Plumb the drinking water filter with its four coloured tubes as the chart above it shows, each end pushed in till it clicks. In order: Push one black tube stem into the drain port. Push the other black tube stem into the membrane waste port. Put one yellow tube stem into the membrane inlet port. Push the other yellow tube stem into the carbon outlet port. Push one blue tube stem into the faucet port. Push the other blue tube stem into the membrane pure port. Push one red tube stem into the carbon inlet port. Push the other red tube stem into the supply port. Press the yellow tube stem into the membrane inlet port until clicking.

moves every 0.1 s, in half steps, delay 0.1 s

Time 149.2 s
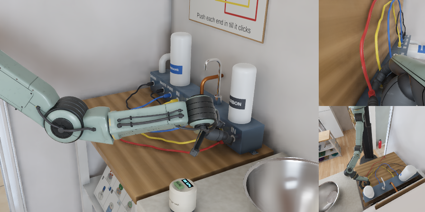C525 R550647495574562527454517587002t518541629i524569631m508555576r486552567e440610458

hold
hold
R503496495
R506494491
R507496495
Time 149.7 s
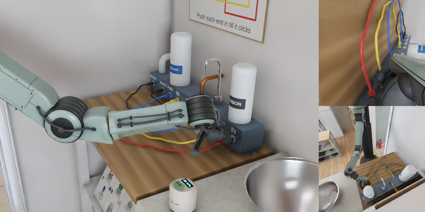C525 R551647495574562527454517587002t519541629i524569631m508555576r486552567e440610458

R506500501
R505500503
R505500503
R507500503
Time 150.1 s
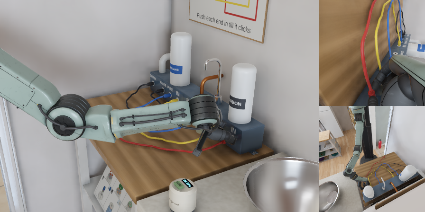C525 R552646494574562527454517587002t519541629i524569631m508555576r486552567e441608458

R507498503
Rt501510495i502489494r500499501
R507500503t501512495i503487493
Rt501514494i503486492
